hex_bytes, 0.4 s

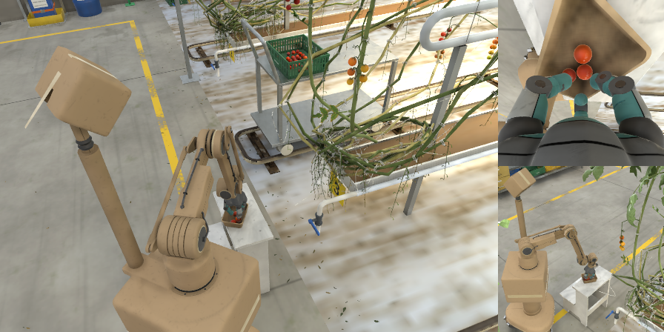R -133 1310 1211, 0 98 -19, 98 -3 -18, 31, tips 0 -26 119, 22 13 119, -23 13 119. Camera 1874, -4 65 76, 100 6 0

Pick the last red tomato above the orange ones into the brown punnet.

74D81D471800800800C37800800800800800800800800800
